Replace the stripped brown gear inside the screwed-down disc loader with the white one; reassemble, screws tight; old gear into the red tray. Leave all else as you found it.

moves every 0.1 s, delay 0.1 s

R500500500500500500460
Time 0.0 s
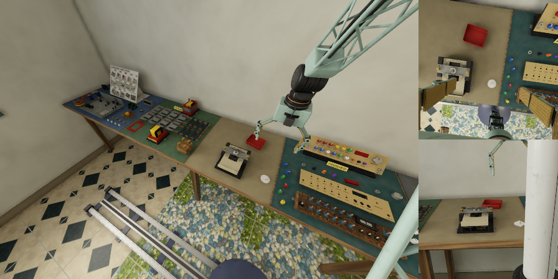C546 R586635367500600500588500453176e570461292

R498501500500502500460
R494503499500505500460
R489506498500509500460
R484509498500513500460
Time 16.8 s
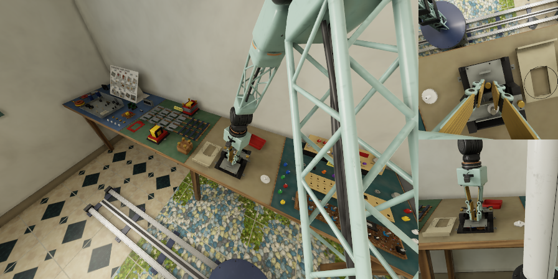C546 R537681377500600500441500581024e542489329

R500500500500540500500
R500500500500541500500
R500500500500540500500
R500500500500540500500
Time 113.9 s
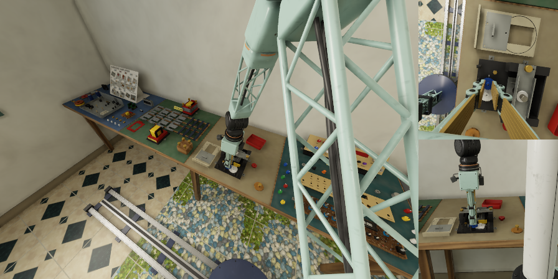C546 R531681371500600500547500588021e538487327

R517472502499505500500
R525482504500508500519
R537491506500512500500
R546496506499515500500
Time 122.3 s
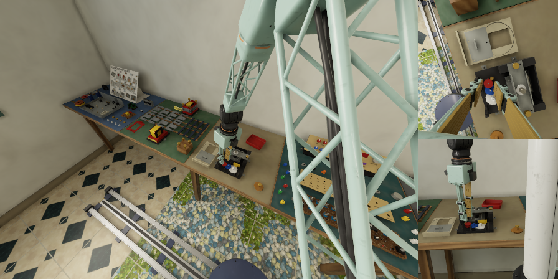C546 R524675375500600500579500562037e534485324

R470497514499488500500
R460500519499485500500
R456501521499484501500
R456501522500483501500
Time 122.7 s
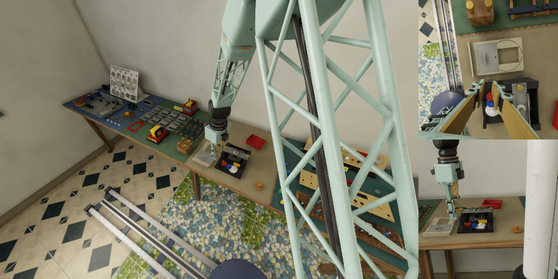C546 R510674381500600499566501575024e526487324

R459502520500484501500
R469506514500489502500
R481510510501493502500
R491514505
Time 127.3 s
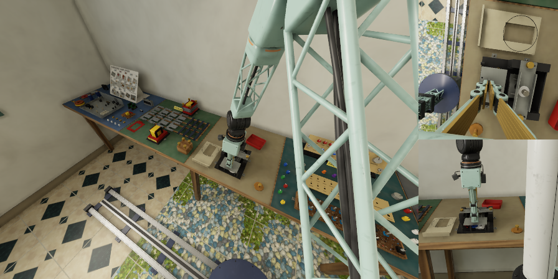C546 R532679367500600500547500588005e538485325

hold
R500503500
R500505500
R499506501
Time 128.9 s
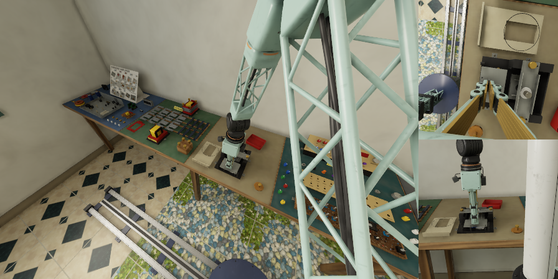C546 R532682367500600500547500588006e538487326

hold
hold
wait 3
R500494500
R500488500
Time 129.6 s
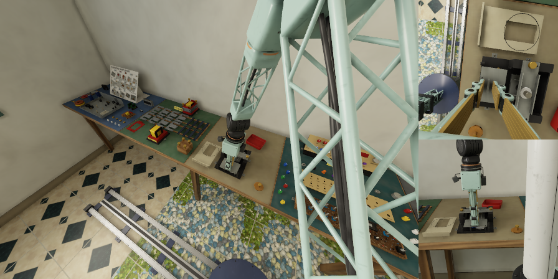C546 R532682367500600500547500588026e538487326

R504484497
R509484494
R518489488
R526496481
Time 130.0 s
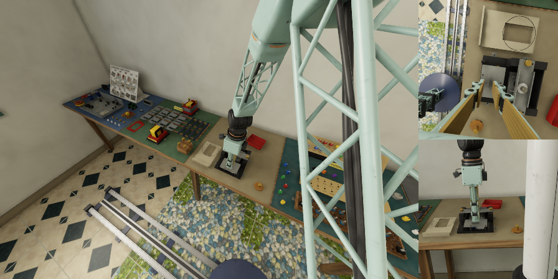C546 R534676366500600501547499588026e540482321

R534500477
R538500473
R540500472
R540501472
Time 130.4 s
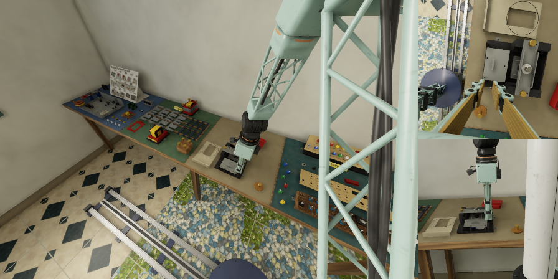C546 R548675357499600501547499588026e550478318

R538500473
R536500475
R530502479
R523505483
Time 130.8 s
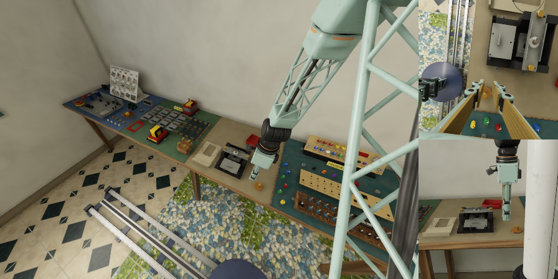C546 R565675345499600501547499588026e563476315

R513510491
R505512496
R501508500
hold
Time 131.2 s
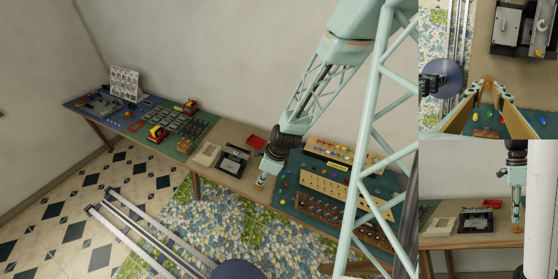C546 R572678340500600501547500588026e569478317

hold
hold
R504503498
R507506497
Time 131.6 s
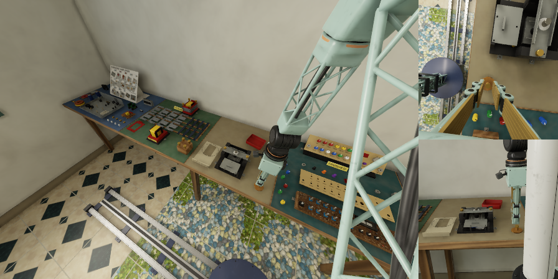C546 R572679340500600500547500588026e569478317

R505512498
R501516499
R500513500
R500507500
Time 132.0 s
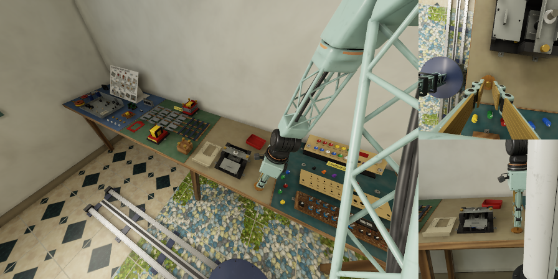C546 R574684339500600500547500588026e571482322

R500502500500500500500
hold
hold
R500500500500500500484
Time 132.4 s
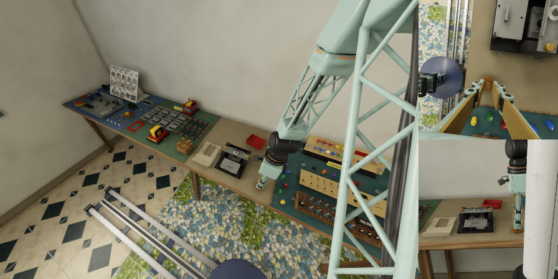C546 R574686339500600500547500588026e571484323

hold
hold
hold
hold
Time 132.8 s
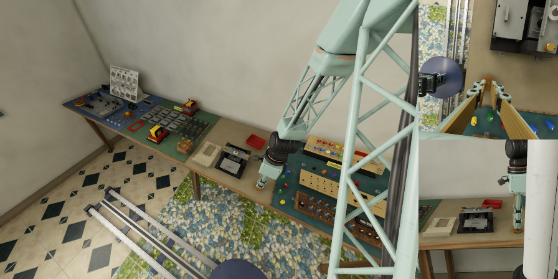C546 R574686339500600500547500588017e571484324

hold
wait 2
R500494500
R500488501
R497480503
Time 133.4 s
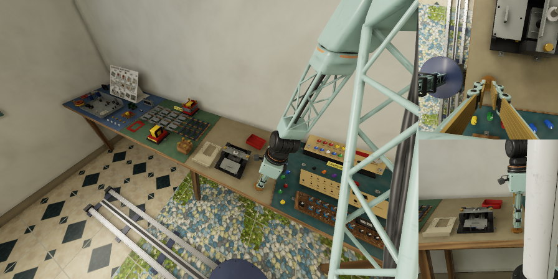C546 R574684339500600500547500588016e571483323

R492478508
R484482516
R477491524
R470497532
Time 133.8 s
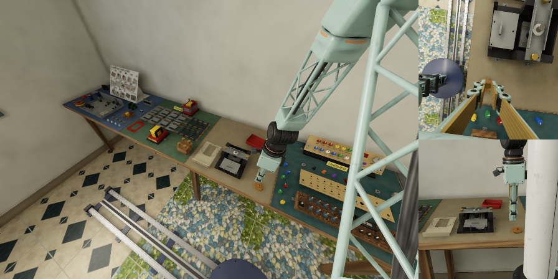C546 R569676345501600500547500588016e566477316

R466499535
R464501536
R464501537
R464501537
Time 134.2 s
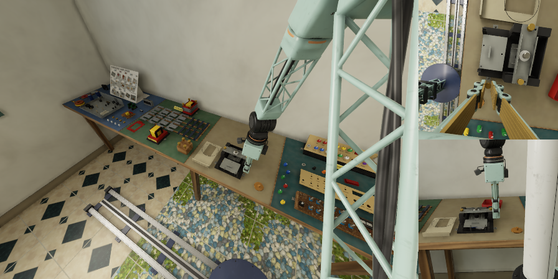C546 R554675360502600498547501588016e555479320

R465500535
R470501530
R477503523
R486507515
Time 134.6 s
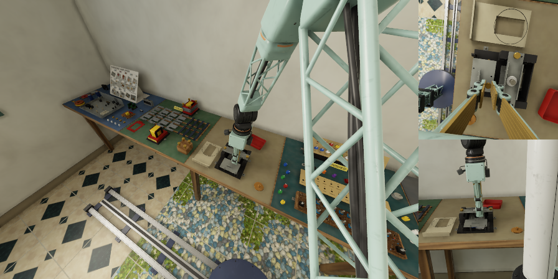C546 R540676374502600498547501588016e544484324

R493510507
R498508502
hold
hold
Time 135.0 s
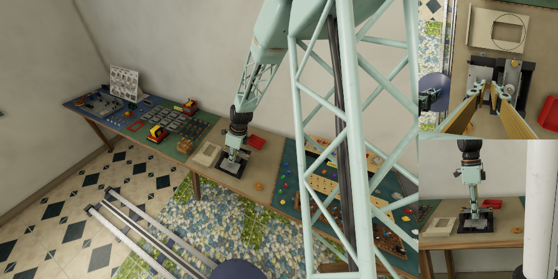C546 R537679377500600500547500588016e542487327

hold
hold
R500502500
R500505500
R500506500
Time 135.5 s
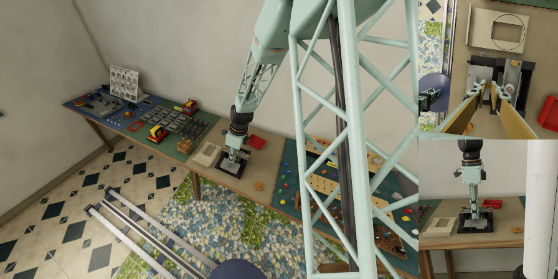C546 R537679377500600500547500588016e542487327

R500505500
R500503500
hold
R500500500
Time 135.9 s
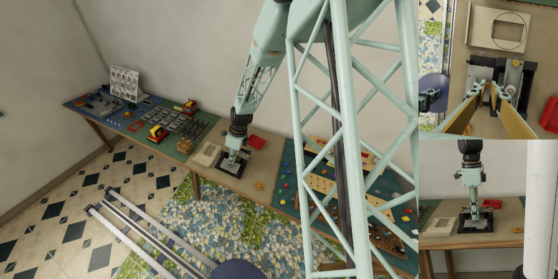C546 R537681377500600500547500588016e542489329

hold
hold
hold
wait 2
R500500500500517500500
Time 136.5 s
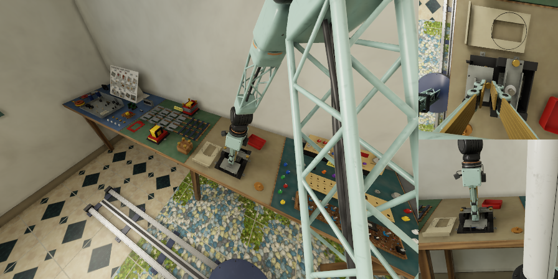C546 R537681377500600500547500588016e542489329

R500500500500535500500
R501500500500541500500
R501500500500540500500
R500500500500540500500
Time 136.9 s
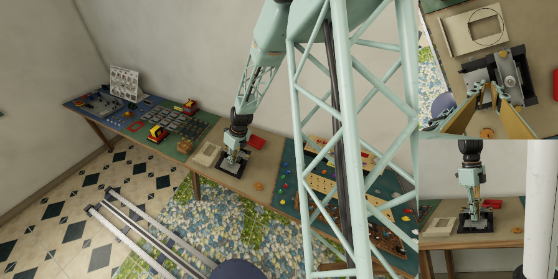C546 R537681377500600500584500555016e542489329

R500500500500540500500
R500500500500540500500
R501500500500541500500
R501500500500541500500
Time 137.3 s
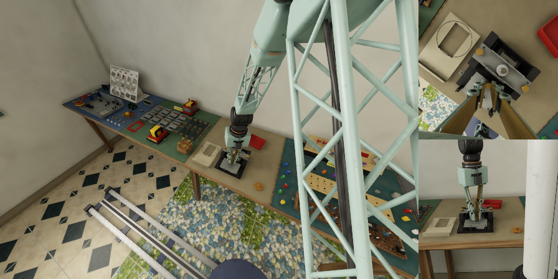C546 R537681377500600500600500496016e542489329

R501500500500540500500
R500500500500540499500
R501500500500541500500
R501500500500541500500
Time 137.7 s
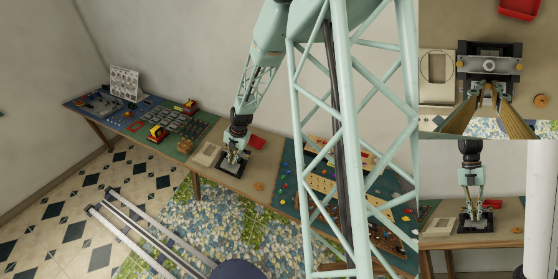C546 R537681377500600500579500438016e542489329

R501500500500540500500
R501500500500540499500
R501500500500541500500
R501500500500541501500
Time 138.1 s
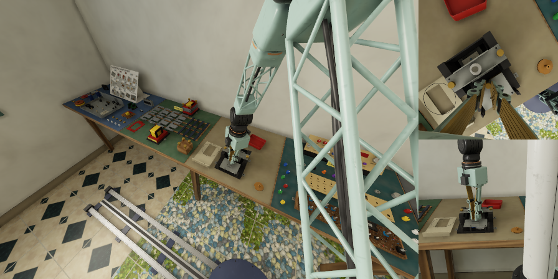C546 R537681377500600500528500404016e542489329

R501500500500541500500
R501500500499540499500
R501500500499540499500
R501500500500541500500
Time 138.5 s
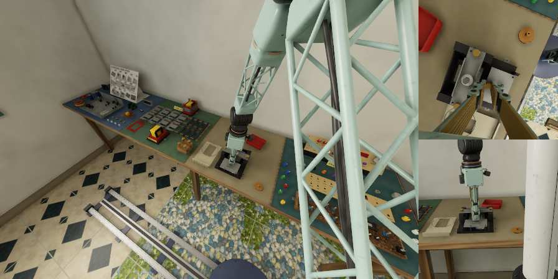C546 R537681377500600499467500406016e542489329

R501500500501541500500
R501500500500541500500
R501500500500541500500
R501500500500538500500
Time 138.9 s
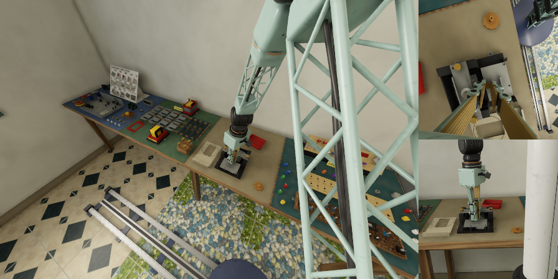C546 R537681377500600500418500443016e542489329

R501500500500523500500
R501500500500508500500
hold
hold
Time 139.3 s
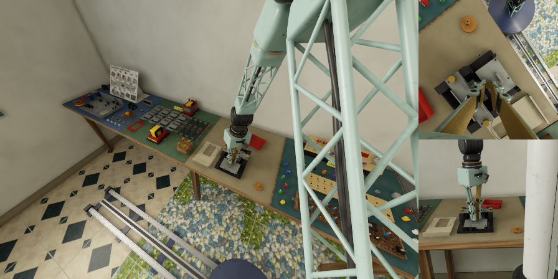C546 R537681377500600500405500469016e542489329

R501500500499500499510
R501500500500500499508
R501500500500500500500
hold
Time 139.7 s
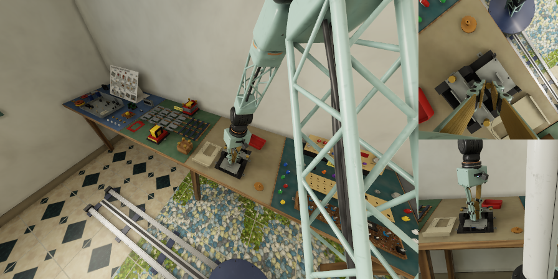C546 R537681377500600500405500469024e542489329

hold
R499500500
R499500500500497500500
R499500500500482500500
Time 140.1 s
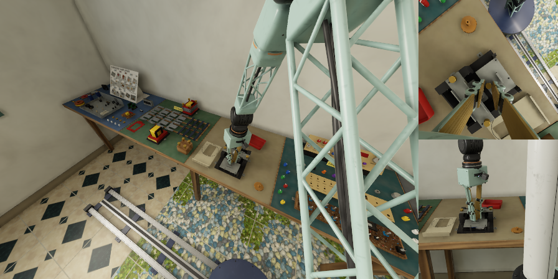C546 R537681377500600500405500469025e542489329

R500500500500467500500
R500500500500461500500
R500500500500460500500
R500500500500460500500
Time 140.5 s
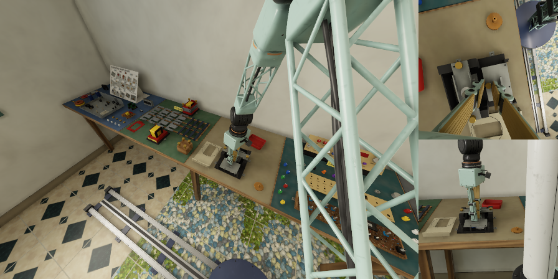C546 R537681377500600500431500428024e542489329

R500500500500460500500
R500500500500460500500
R500500500500460500500
R500500500500460500500
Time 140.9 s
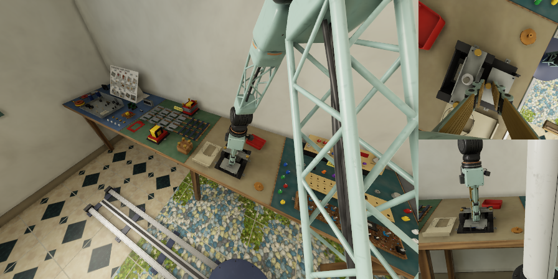C546 R537681377500600500485500401024e542489329

R500500500500460500500
R500500500500460500500
R500500500500460500500
R500500500500459500500
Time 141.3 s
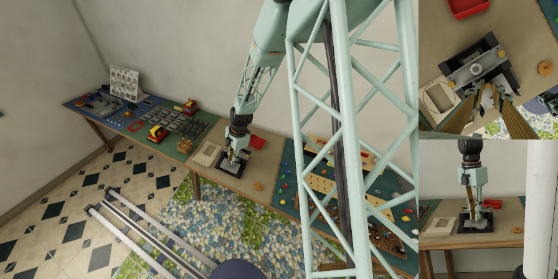C546 R537681377500600500545500411024e542489329

R500500500500460500500
R500500500500460500500
R500500500500460500500
R500500500500460500500
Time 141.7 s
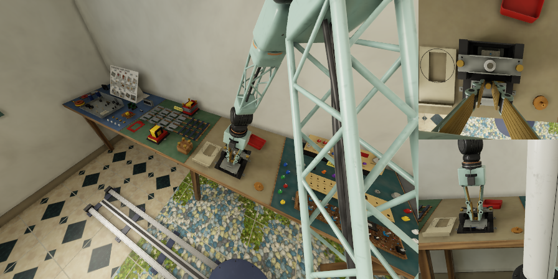C546 R537681377500600500589500454024e542489329

R500500500500460500500
R500500500500460500500
R500500500500460500500
R500500500500460500500
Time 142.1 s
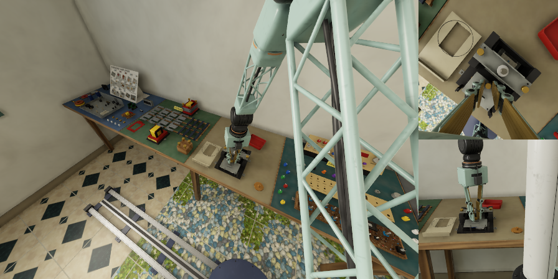C546 R537681377500600500599500514024e542489329

R500500500500460500500
R500500500500460500500
R500500500500460500500
R500500500500460500500
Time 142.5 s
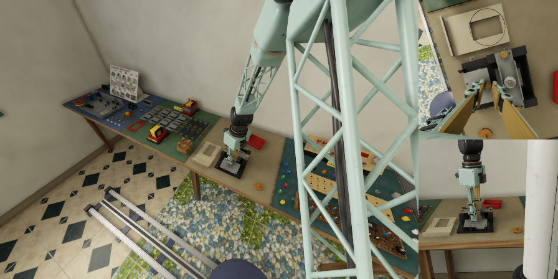C546 R537681377500600500572500569024e542489329

R500500500500460500500
R500500500500460500500
R500500500500460500500
R500500500500459500500
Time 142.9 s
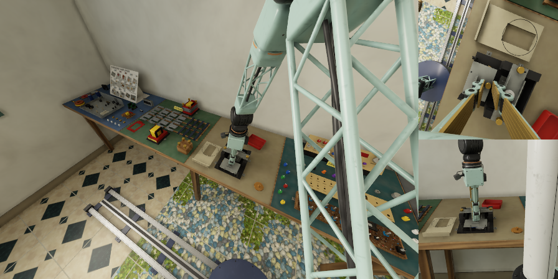C546 R537681377500600500519500598024e542489329

R500500500500459500500
R500500500500460500500
R500500500500461500500
R500500500500460500500
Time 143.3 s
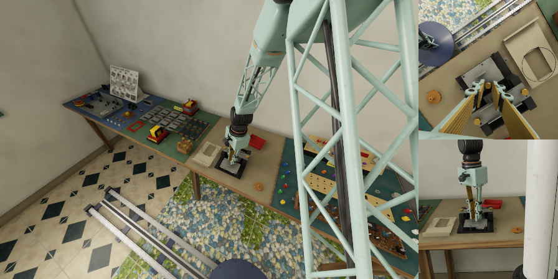C546 R537681377500600500458500591024e542489329

R500500500501460500500
R500500500501460500500
R500500500500460500500
R500500500500460500500
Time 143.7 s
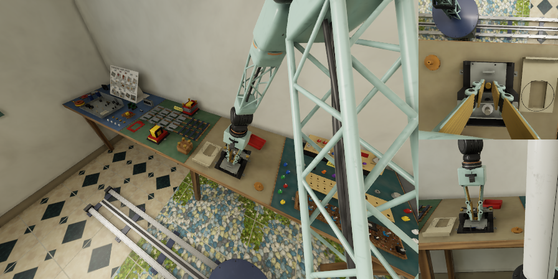C546 R537681377500600500413500550024e542489329

R500500500500465500500
R500500500500480500500
hold
hold
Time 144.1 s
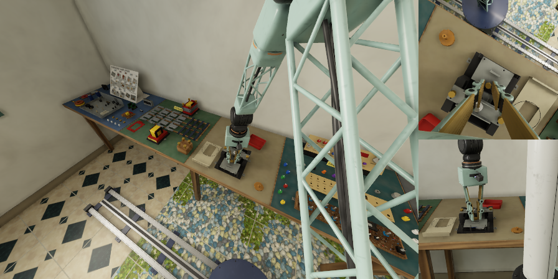C546 R537681377500600500401500510025e542489329

R500500500500501500485
hold
hold
hold
hold
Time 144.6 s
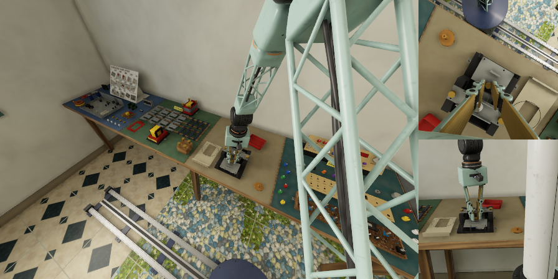C546 R537681377500600500401500511017e542489329

hold
R500500500500505500500
R500500500500520500500
R500500500500534500500
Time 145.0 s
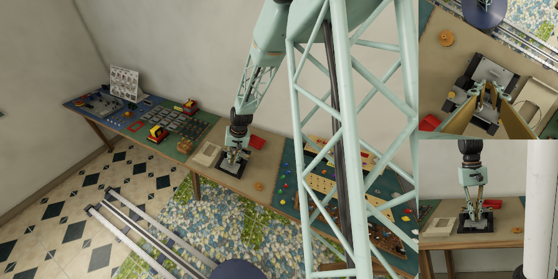C546 R537681377500600500401500514016e542489329

R500500500500540500500
R500500500500541500500
R500500500500540500500
R499500500500540500500
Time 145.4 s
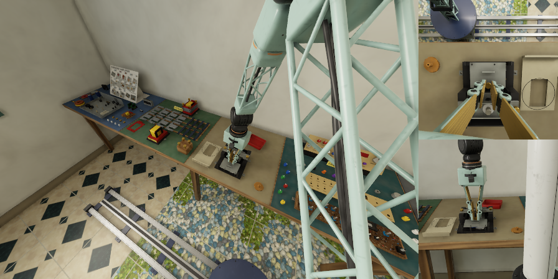C546 R537681377500600500424500565016e542489329

R499500500500540500500
R499500500500540500500
R500500500500540500500
R500500500500540500500
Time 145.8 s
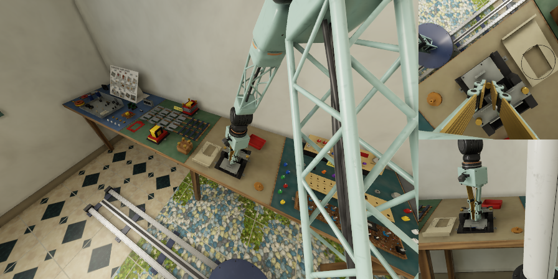C546 R537681377500600500476500597016e542489329

R499500500500540500500
R499500500500540500500
R499500501500540501500
R500500501500540501500
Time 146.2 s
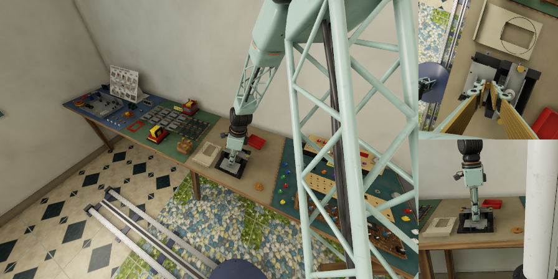C546 R537681377501600500537500593016e542489329

R500500501500540500500
R499500501500541500500
R499500501500540500500
R500500501500540501500
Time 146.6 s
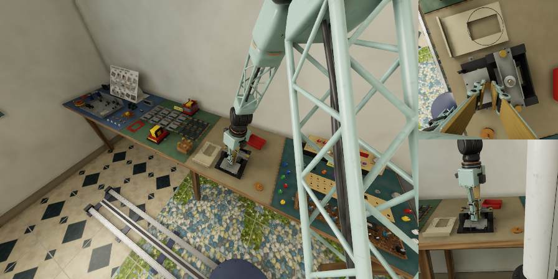C546 R537681377501600500584500554016e542489329

R500500501501540500500
R500500501501540500500
R500500501500540500500
R500500501500540501500
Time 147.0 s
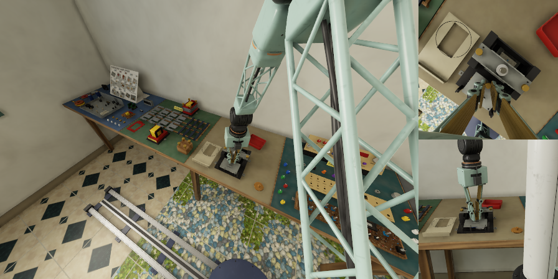C546 R537681377501600500600499495016e542489329

R500500501500540500500
R500500501501540500500
R500500501501540500500
R500500501500541500500
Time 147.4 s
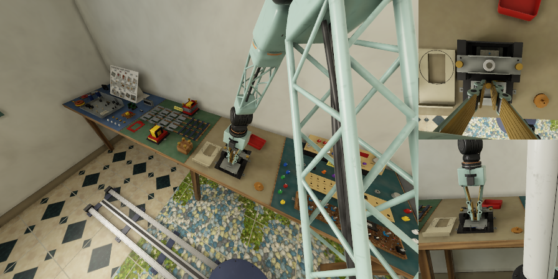C546 R537681377500600500579500438016e542489329

R500500501500540500500
R500500501500540500500
R500500501500540500500
R500500500500540500500
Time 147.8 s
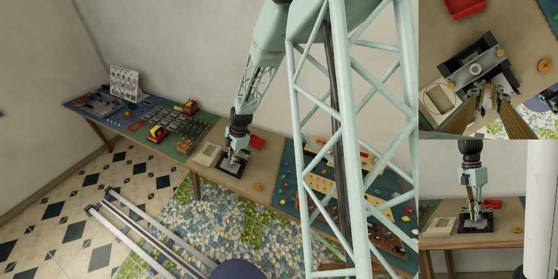C546 R537681377500600500528500404016e542489329

R500500500500540500500
R500500500500541500500
R500500500500541500500
R500500500500540500500
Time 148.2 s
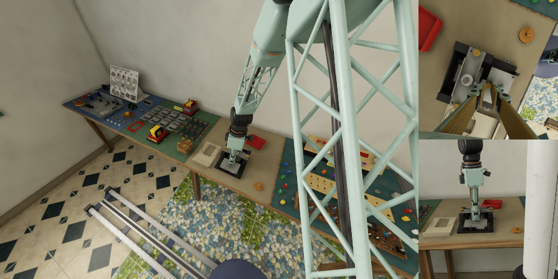C546 R537681377500600500467500406016e542489329

R500500500500536500500
R500500500500521500500
hold
hold
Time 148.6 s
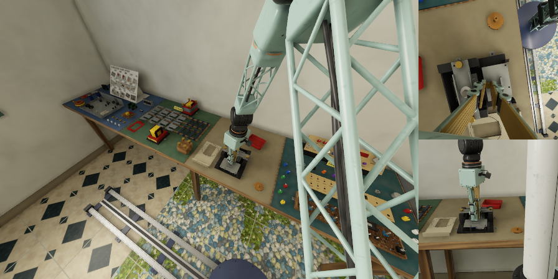C546 R537681377500600500426500433016e542489329

R500500500500503500500
R500500500500517500500
R500500500500532500500
R500500500500533500500
